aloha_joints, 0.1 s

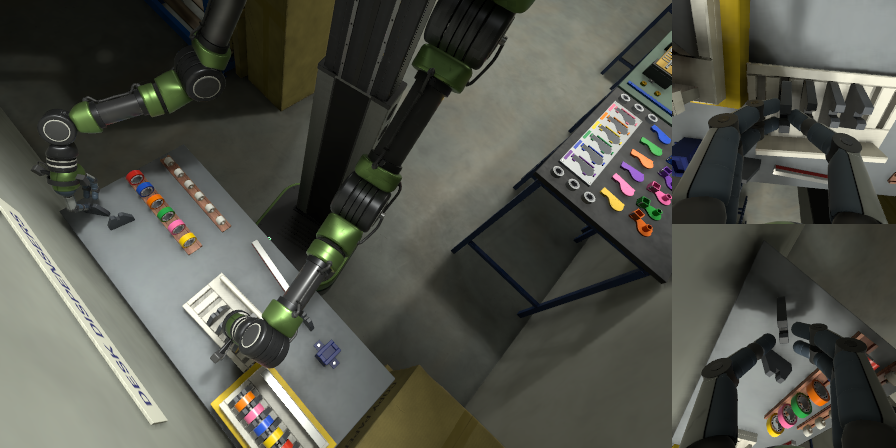R joints 30 20 67 35 -65 116, 584 -441 925, 0 0 -100, -91 -42 0, 18, tips 0 -18 145, 12 17 146, -12 17 146. L joints -1 34 45 40 -86 73, 654 139 935, 5 0 -100, -19 -98 -1, 7, tips 0 13 145, 12 -11 146, -12 -11 147. Torso joints 806. Base. Camera 740 271 1916, -45 -10 -89, -51 84 17
[-0.018, 0.602, 0.782, 0.691, -1.499, 1.282, 0.06, 0.000, 0.013, 0.145, 0.012, -0.011, 0.146, -0.012, -0.011, 0.147, 0.520, 0.344, 1.168, 0.619, -1.136, 2.033, 0.14, 0.000, -0.018, 0.145, 0.012, 0.017, 0.146, -0.012, 0.017, 0.146, 0.806, 0.000, 0.000, 0.000]

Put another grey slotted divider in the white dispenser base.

[-0.013, 0.617, 0.743, 0.690, -1.490, 1.257, 0.00, 0.000, 0.005, 0.142, 0.012, -0.006, 0.144, -0.012, -0.005, 0.145, 0.518, 0.351, 1.140, 0.621, -1.113, 2.030, 0.14, 0.000, -0.017, 0.145, 0.012, 0.016, 0.146, -0.012, 0.016, 0.146, 0.806, 0.000, 0.000, 0.000]
